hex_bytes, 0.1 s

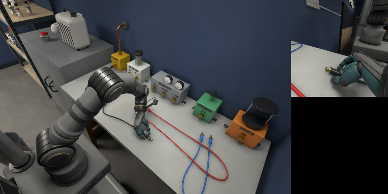R 22 640 404, 48 77 -43, -66 0 -75, 14, tips 14 21 104, 13 58 105, 5 37 63. Base. Camera 651, 2 69 72, 100 -3 0

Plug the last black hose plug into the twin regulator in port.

800800800800800800D2F7FE8217FE7F67F37F8800800800800800800
